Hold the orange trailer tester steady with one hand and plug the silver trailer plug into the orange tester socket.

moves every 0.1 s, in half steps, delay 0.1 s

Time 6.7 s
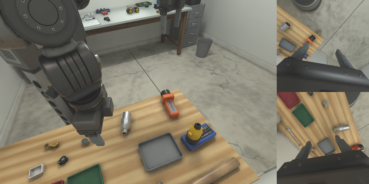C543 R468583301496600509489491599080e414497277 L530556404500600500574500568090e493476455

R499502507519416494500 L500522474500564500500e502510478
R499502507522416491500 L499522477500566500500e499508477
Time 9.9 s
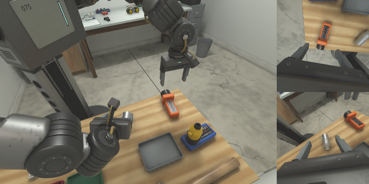C543 R475600325503558582600501495080e412521270 L530598364500600500402500479090e487512411

R501516508502500499500 L500518500
R500508504
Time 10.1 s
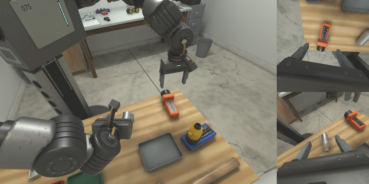C543 R475603326504557582600500495080e413524270 L530600363500600500402500482090e487514410

R498502501500500500500
R498500501
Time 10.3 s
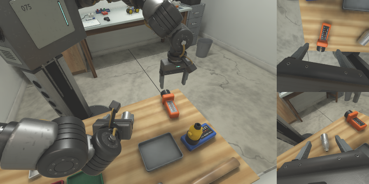C543 R475604326504557582600500495080e413525270 L530601363500600500402500482090e488515410

R500498500
L500500500
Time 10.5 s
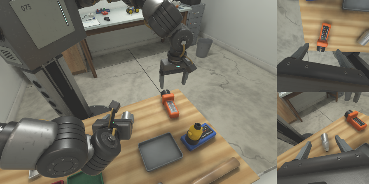C543 R475604326504557582600500495080e413525270 L530601363500600500402500482090e488515410

hold
hold
R500498500
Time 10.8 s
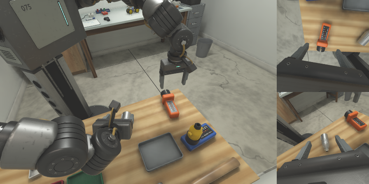C543 R475604326504557582600500495080e413525270 L530601363500600500402500482090e488515410

hold
hold
hold
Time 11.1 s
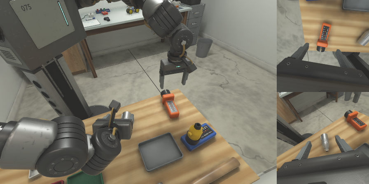C543 R475603326504557582600500495080e413525270 L530601363500600500402500482090e488515410

R500506500 L500506500
R500520500e500518500 L500518500e499520498
R500536500e500536500 L500536500e500538500
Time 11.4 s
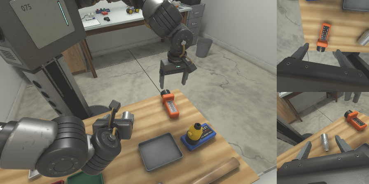C543 R475604326504557582600500495080e413525270 L530601363500600500402500482090e488515410

R500548500e500548500 L500550500e500548500
R500552500e501550502 L500552500e500550500
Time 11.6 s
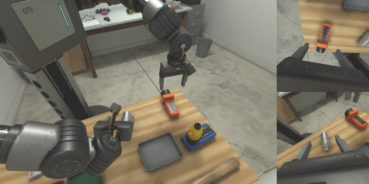C543 R475607326504557582600500495080e413528270 L530605363501600500402500482090e487519410

R501548502e503546501 L500548500e500546500
R501538502e500540500 L500538500e500540500
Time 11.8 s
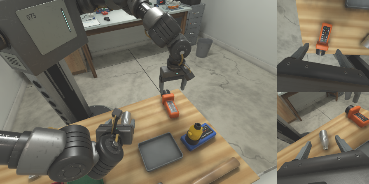C543 R475613326504557582600500495080e413534270 L530611363500600500402500482090e488524410

R500522500e497528497 L498522501e500528500
Le498510501
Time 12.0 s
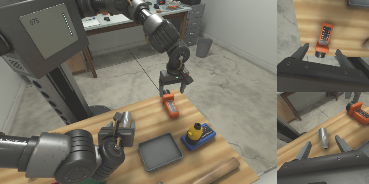C543 R475617326504557582600500495080e413538271 L530615363500600500402500482090e487529410

hold
hold
